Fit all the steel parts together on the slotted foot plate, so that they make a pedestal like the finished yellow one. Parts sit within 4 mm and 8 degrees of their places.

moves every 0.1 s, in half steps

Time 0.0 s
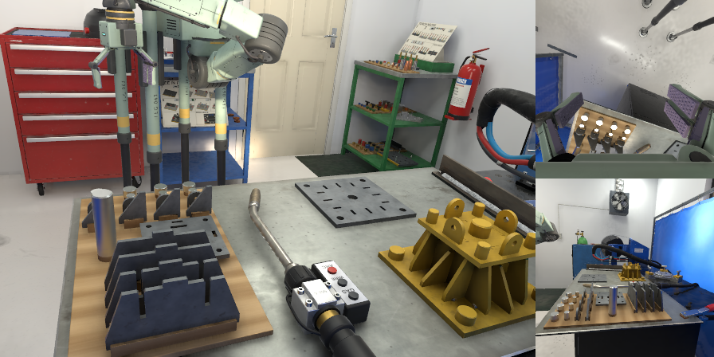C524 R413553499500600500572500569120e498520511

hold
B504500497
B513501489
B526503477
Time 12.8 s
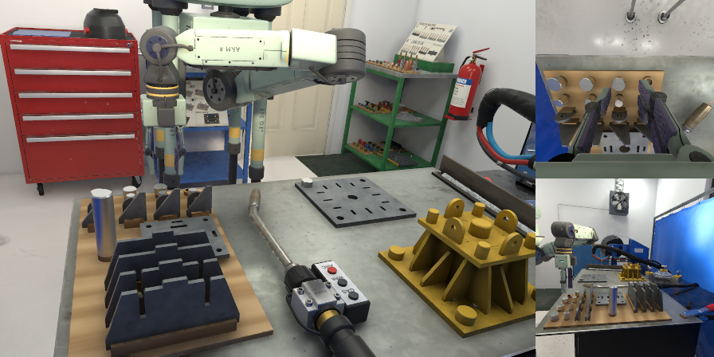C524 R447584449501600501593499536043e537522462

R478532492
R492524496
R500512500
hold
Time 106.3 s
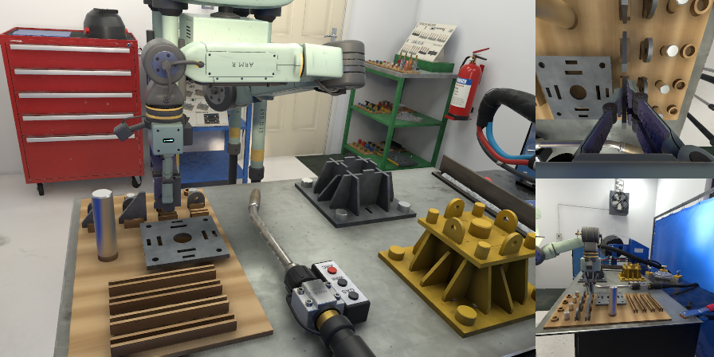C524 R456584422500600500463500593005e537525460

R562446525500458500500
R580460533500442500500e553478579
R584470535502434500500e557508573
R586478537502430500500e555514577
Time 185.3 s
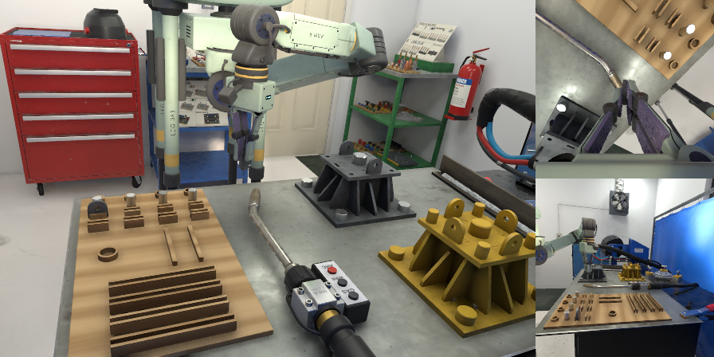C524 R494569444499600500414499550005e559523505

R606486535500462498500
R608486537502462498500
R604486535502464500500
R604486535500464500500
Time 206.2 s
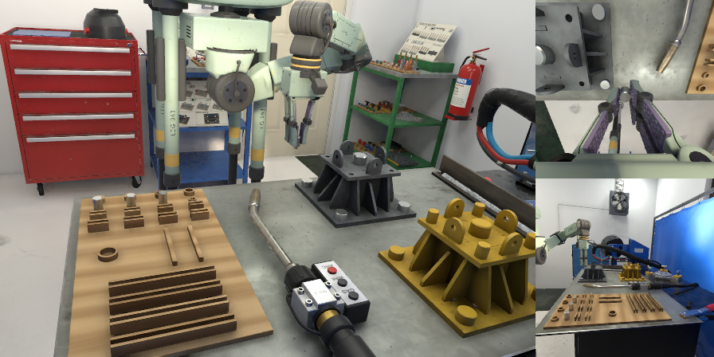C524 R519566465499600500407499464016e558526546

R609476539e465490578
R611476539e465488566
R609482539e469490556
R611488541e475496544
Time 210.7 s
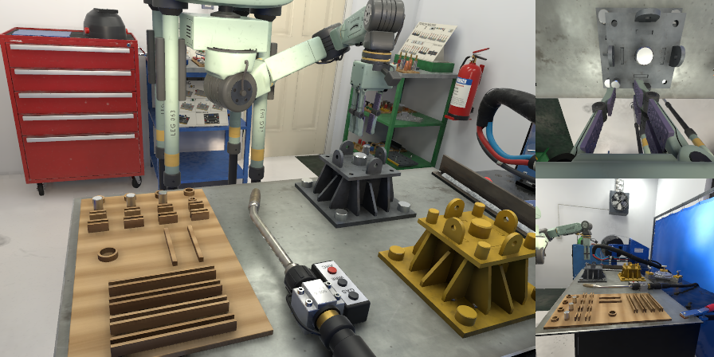C524 R557561479500600500407500464029e547522566

R399498461
R395512461
R395516461e525500454
R398518463e529504444
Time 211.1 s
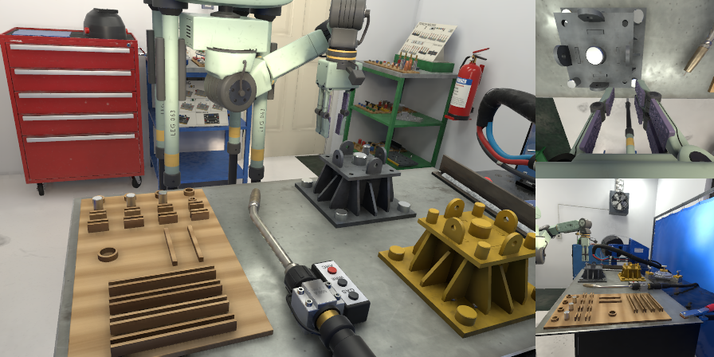C524 R536562471501600500407501464033e549518559

R397520461e525492438
R393520461e529496422
R395520461e529498412
R400520463e529506398
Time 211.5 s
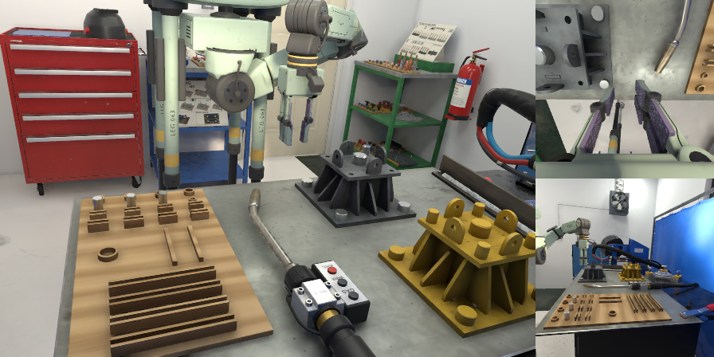C524 R515566463501600500407501464033e555517543

R397520461e528510382
R397520461e520512374
R395520461e510514362
R395520461e500518356
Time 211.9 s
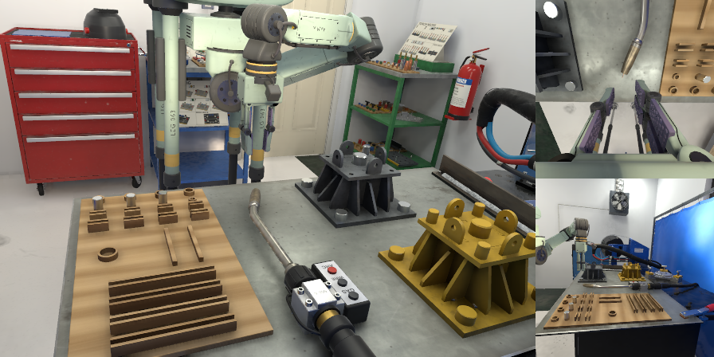C524 R494570455501600500407501464033e559518517

R398518463e484510362
R395518461e470510358
R397520461e460508367
R397522461e450516367
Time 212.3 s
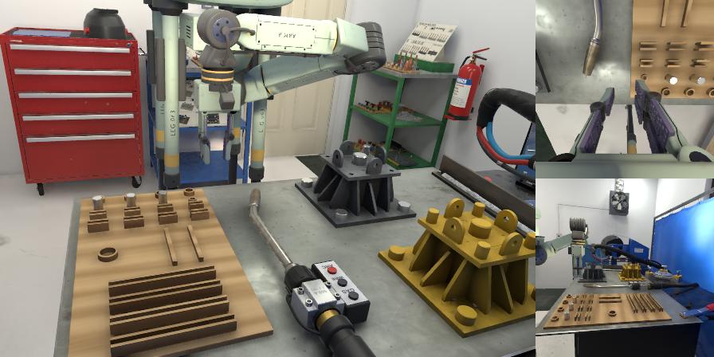C524 R473574447501600500407501464033e553519488

R402526463e444520379
R408530467e441514397
R424534471
R444536479
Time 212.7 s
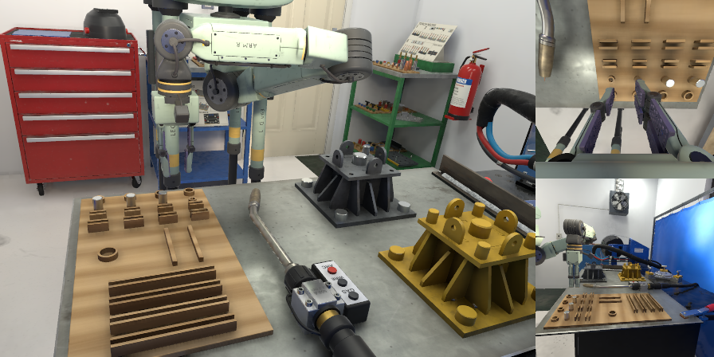C524 R454580441501600501407501464033e540521466

R464538484
R482532492
R494524498
hold
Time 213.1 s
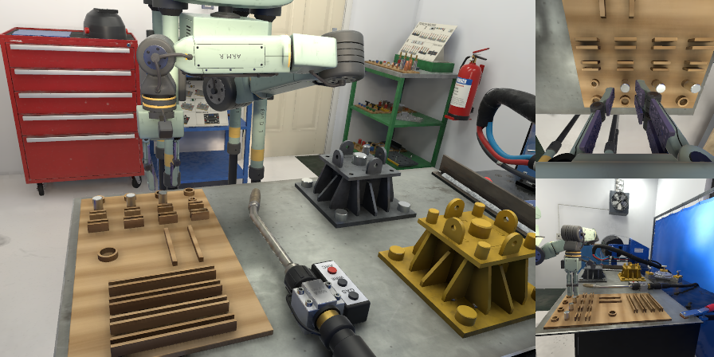C524 R449587439501600500407501464033e536522461

R502504500500500502500
hold
hold
hold
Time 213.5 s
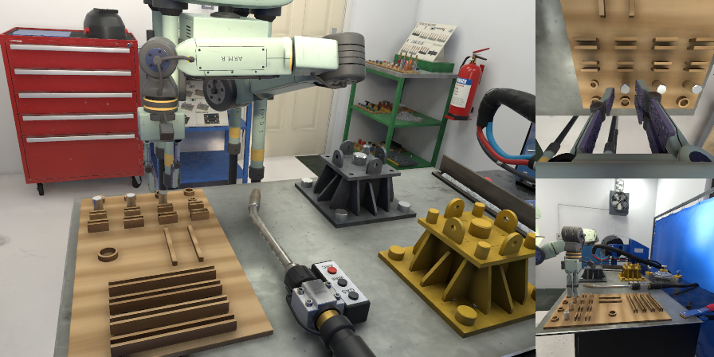C524 R449587439500600500407500464033e537523461

R500506500
R500514500
R500524500
R500528500
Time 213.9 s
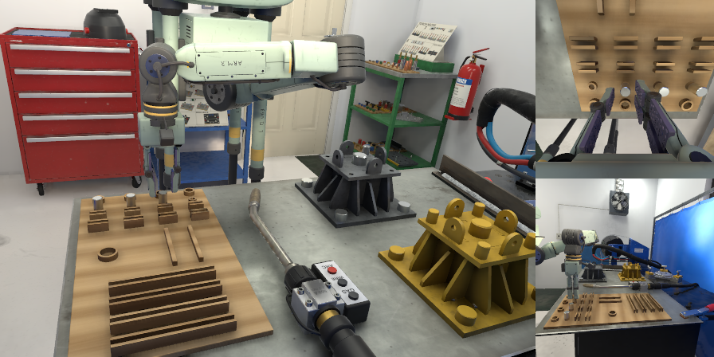C524 R449590439500600500407500464033e537524461

R500526500
R500518500500500500467
R500510500
R500506500
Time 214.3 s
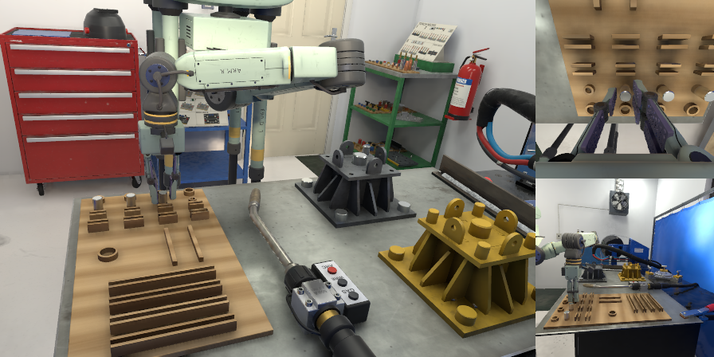C524 R449594439500600500407500464026e537525460

hold
R500502500
hold
hold
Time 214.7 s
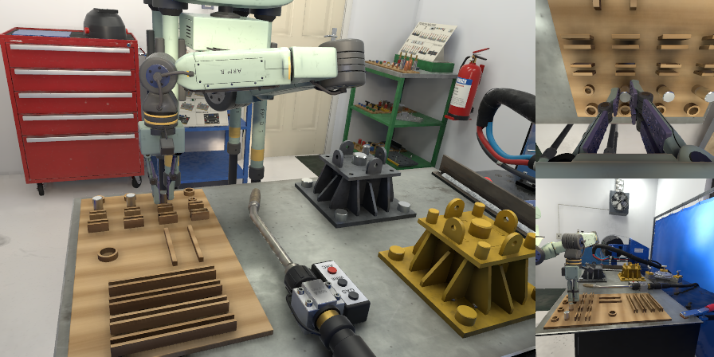C524 R449594439500600500407500464016e537526460

R500490500
R502476500
R504454502
R512438504
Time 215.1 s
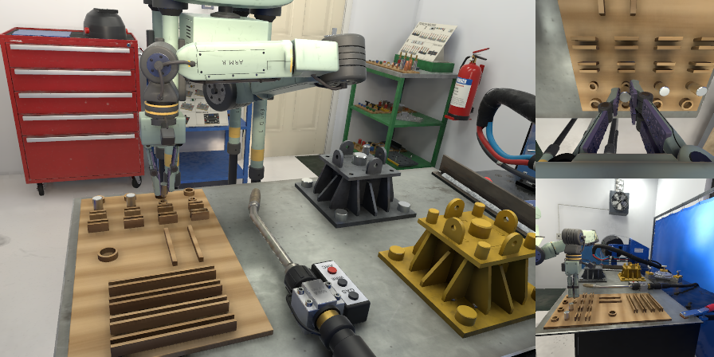C524 R450588439500600500407500464016e537524461

R542436515e533488544
R572442527e557500569
R594456535e571512591
R604466537e571522601
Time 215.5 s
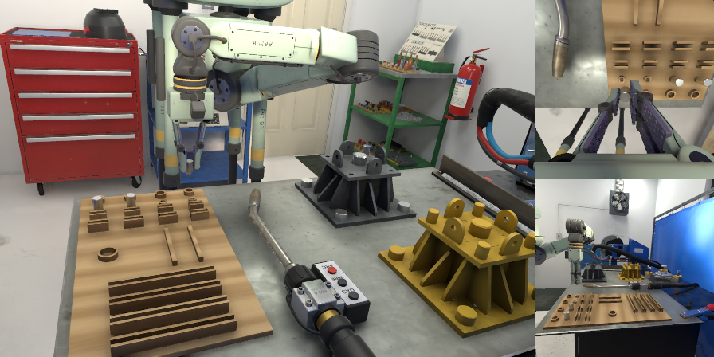C524 R465576444499600499407499464016e547523474

R609474539e567532607
R609478541e557536609
R611480541e548520627
R607482541e532500638
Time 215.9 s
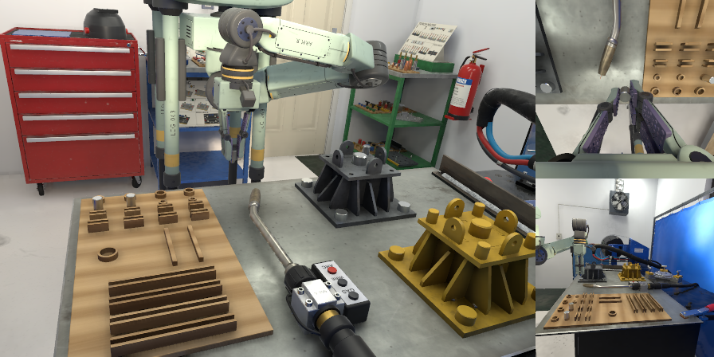C524 R487572453499600500407499464016e560529498

R609480539e518486648
R609480541e502482648
R611478541e492486642
R607480541500500498500e480486630
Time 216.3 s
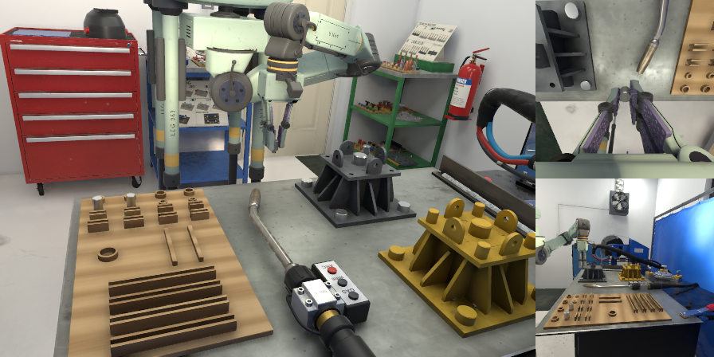C524 R509567461499600500407499464016e562527529

R607482539e477498614
R607486539e469494602
R600492535e471496584
R588500533e467486572
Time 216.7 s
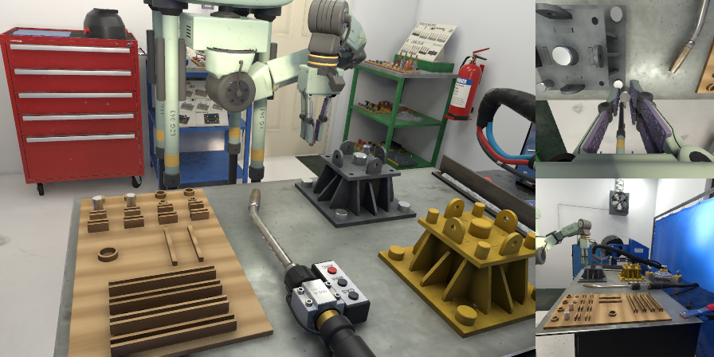C524 R530565469499600500407499464016e556526551

R570514525e475494552
R550524517e486508534
R526528508e498518514
R510524504e502516506
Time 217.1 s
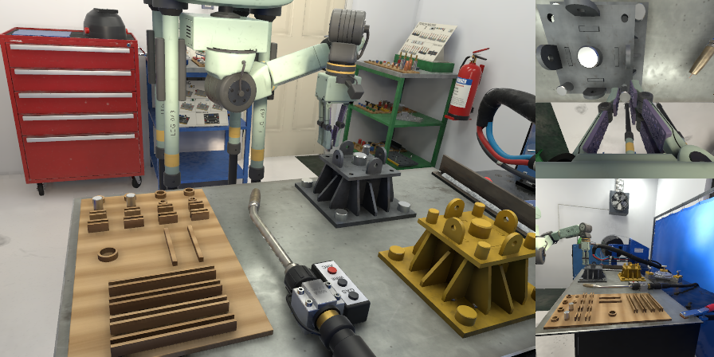C524 R539570472499600500407500464016e553528559

hold
R500504500
hold
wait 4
R500504500
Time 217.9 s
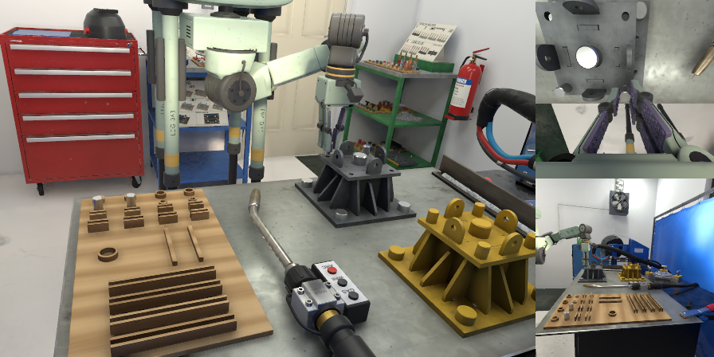C524 R539571472500600500407500464016e553529559

R500506500
R500508500
R500508500
R500508500
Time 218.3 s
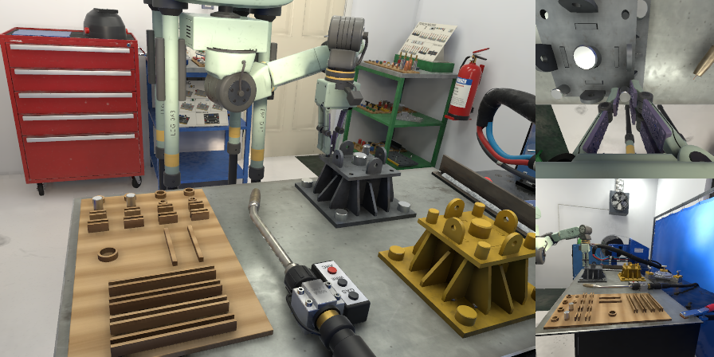C524 R539572472500600500407500464016e554530559

R500508500
R500508500
R500506500
R500506500
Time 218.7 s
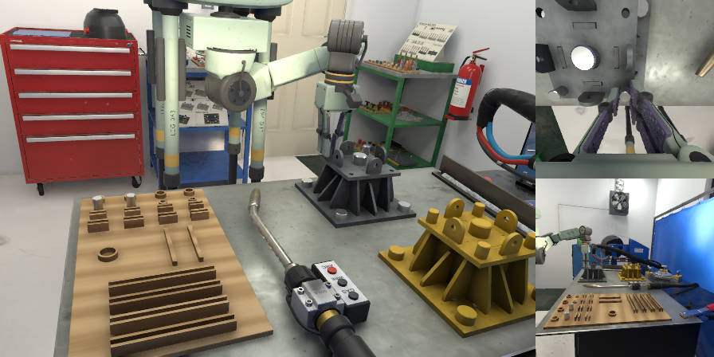C524 R539574472500600500407500464016e554530560

R500506500
hold
hold
R500502500500500500513
hold
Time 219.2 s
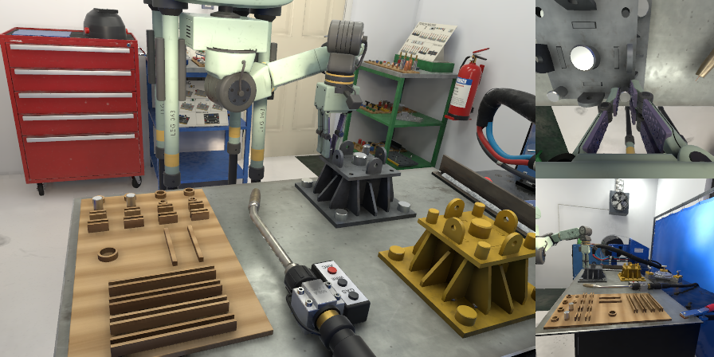C524 R539574472500600500407500464018e554530560

hold
hold
hold
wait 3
R500490500
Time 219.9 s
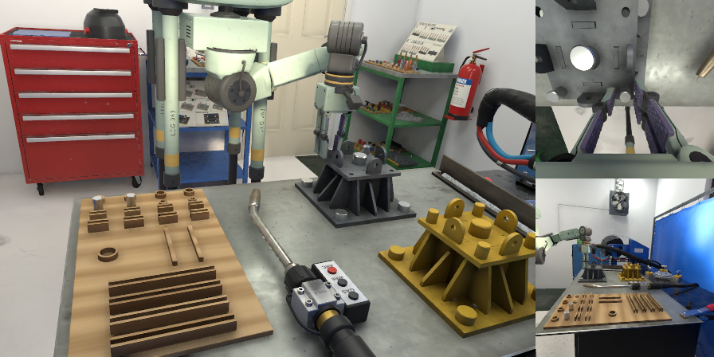C524 R539574472500600500407500464029e554531560

R498476500
R498454500
R492440496500500500504
R460446485
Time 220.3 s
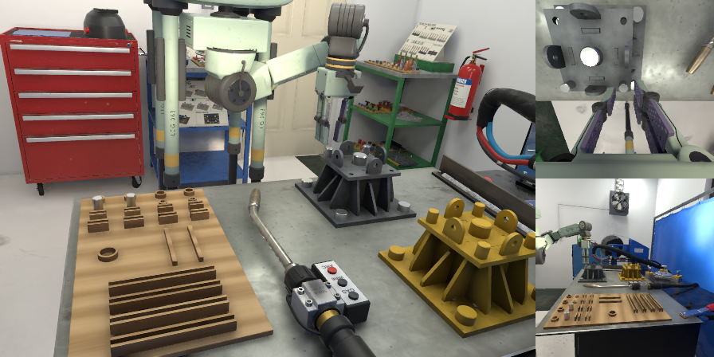C524 R538564472500600500407500464031e553526559

R426466473
R404488465
R398504463
R398514463e521486416
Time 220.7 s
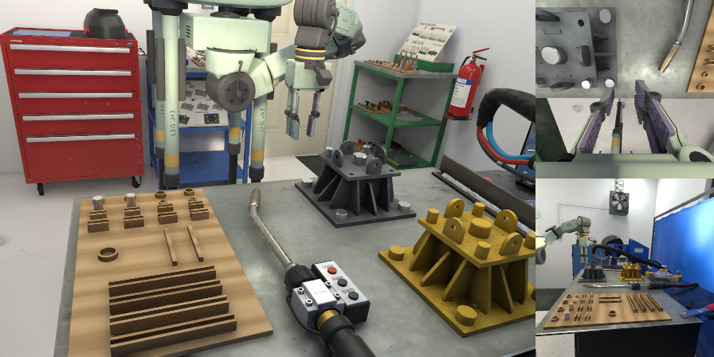C524 R519562465501600500407501464033e553517548

R395518461e523492402
R395520459e525502386
R395520461e518506376
R395520461e510510366
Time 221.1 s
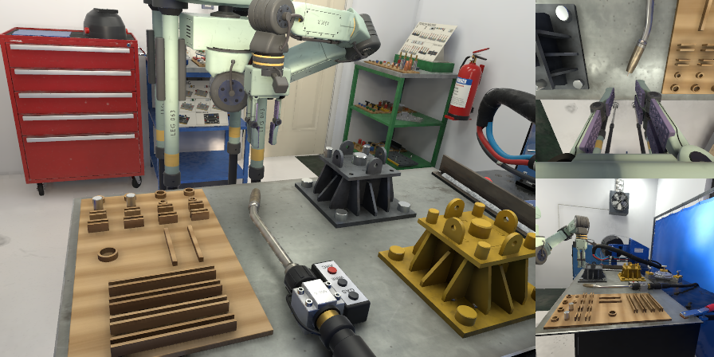C524 R497566457501600500407501464033e558516525

R397520461e498512362
R395520461e488516354
R398520463e476518358
R400520463e464522360
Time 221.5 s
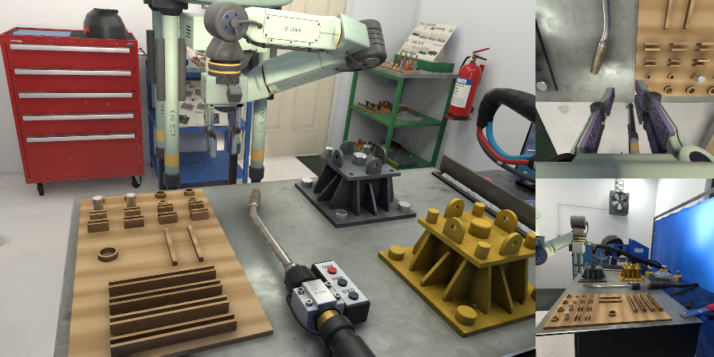C524 R476570449501600500407501464033e555518496

R400520463e450508373
R395520461e438508377
R399518461e433512387
R400522463e427508399
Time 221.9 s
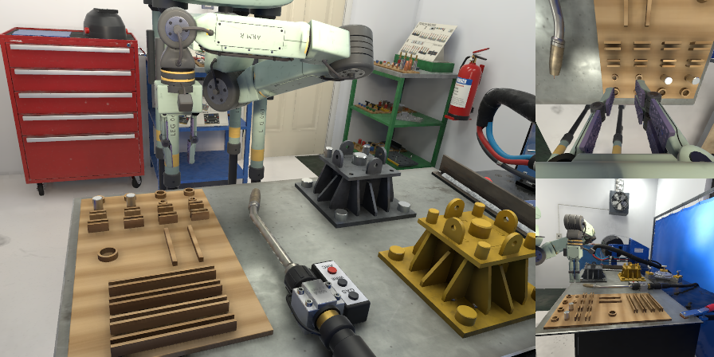C524 R455574441501600501407501464033e543520469

R404526463e425516407
R412530467e427532415
R426534471e439530435
R446538479e455520457
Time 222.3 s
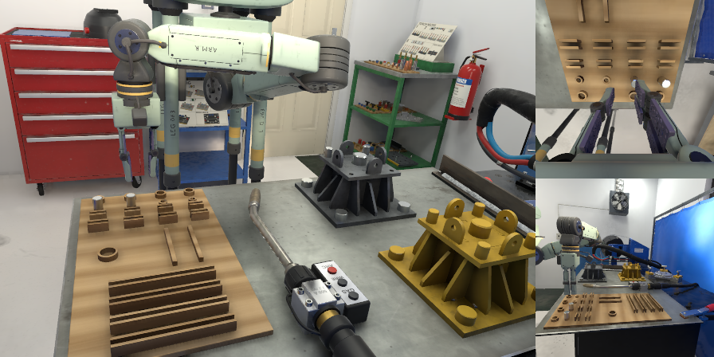C524 R438581434501600500407501464033e527524452

R466538486
R484532492
R494524496500500502500
R500512498
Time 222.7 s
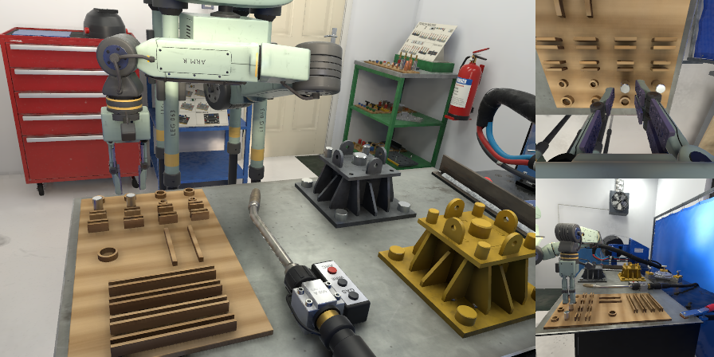C524 R434587433500600500407501464033e523527448

hold
hold
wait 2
R500506500
R500514500
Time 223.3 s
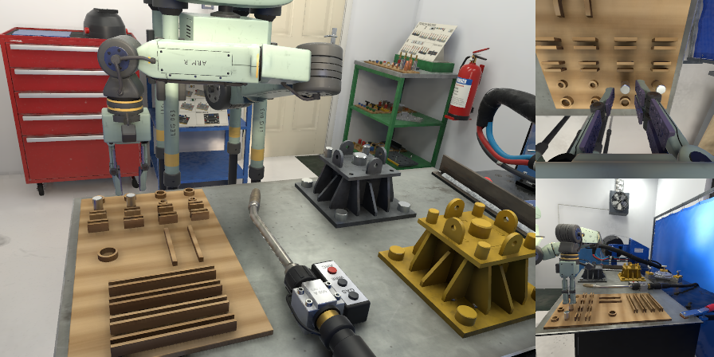C524 R434587433500600500407500464033e524527448

R500524500
R500528500
R500526500
R500518502500500500467
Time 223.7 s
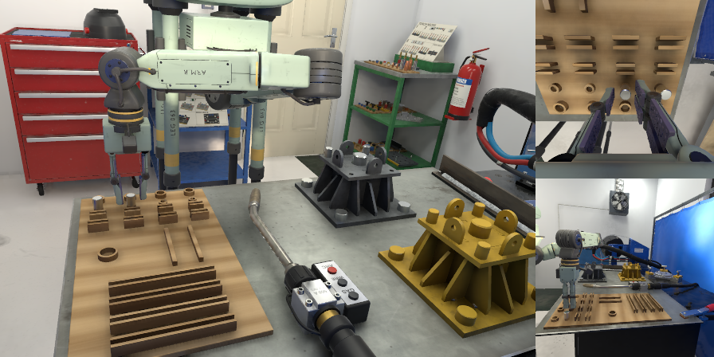C524 R435593433500600500407500464033e524530447

R500510500
R500506500
hold
R500502500
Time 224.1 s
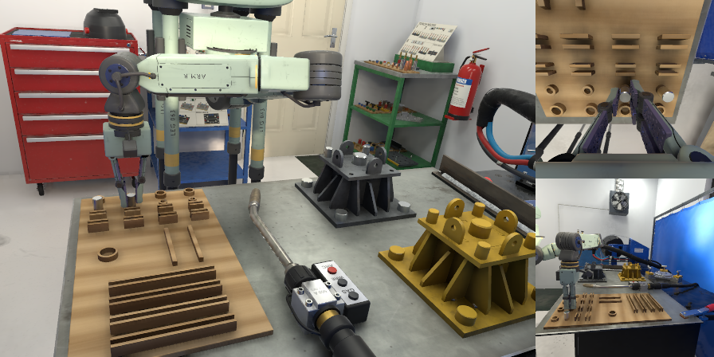C524 R434594433500600500407500464017e524530447

hold
hold
R500490500
R500476500
